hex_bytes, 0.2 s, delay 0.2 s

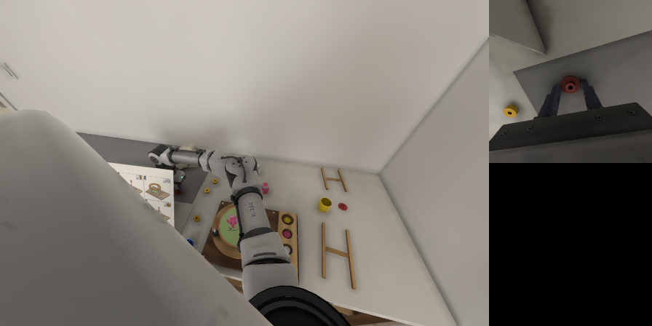R -324 629 490, 1 100 1, -98 1 21, 40. Base. Camera 648, 0 68 73, 100 0 0

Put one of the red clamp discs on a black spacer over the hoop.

800800800800800800FFF800800800
